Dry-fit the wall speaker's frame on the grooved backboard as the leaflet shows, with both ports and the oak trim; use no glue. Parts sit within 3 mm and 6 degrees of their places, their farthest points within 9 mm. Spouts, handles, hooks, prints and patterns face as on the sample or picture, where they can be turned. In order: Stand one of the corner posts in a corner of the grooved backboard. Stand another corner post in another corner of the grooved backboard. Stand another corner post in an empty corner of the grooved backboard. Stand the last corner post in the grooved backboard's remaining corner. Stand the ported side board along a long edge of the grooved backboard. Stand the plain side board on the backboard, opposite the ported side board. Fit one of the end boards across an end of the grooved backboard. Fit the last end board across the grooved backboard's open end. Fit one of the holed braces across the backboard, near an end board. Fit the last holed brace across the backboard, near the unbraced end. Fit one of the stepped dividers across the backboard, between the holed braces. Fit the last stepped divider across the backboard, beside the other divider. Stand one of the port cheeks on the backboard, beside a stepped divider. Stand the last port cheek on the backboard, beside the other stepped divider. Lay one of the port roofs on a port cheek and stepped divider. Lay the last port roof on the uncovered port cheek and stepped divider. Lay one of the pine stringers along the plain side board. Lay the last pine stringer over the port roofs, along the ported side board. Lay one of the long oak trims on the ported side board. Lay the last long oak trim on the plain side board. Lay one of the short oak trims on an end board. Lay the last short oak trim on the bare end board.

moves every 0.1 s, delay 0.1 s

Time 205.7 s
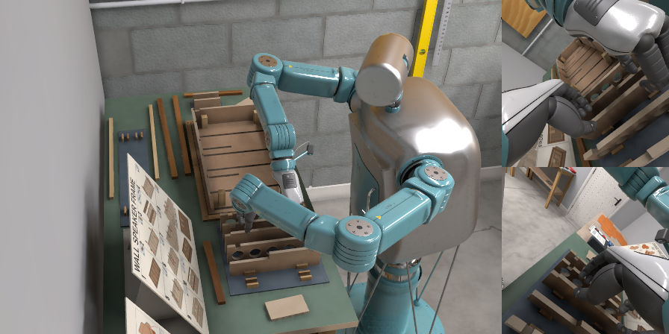C538 R529775549500600499517499402020t515530624i521564625m504564625e512718644 L498775544500600499518499402020t515471624i521436625m504436625e555726476

hold
R500507501501500501500 L500507500
R500515501 L499515501501500500500
R500519500 L499519500
R500517500 L499517500
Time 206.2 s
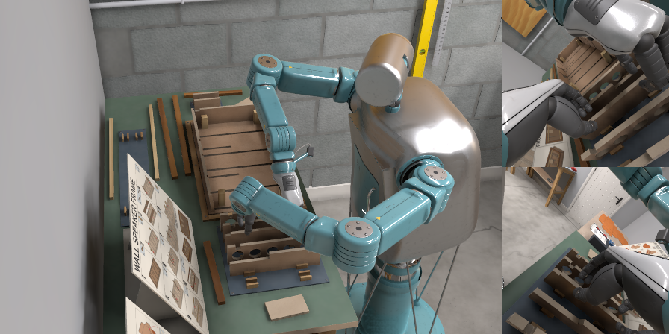C538 R529779550500600500517500402020t515530624i521564625m504564625e511720643 L498779544500600500518500402020t515471624i521436625m504436625e555729476

R500510500 L500510500
R500504500
hold
Rt500502500i500497500m500498500 L500500500t500497500i500503500m500502500
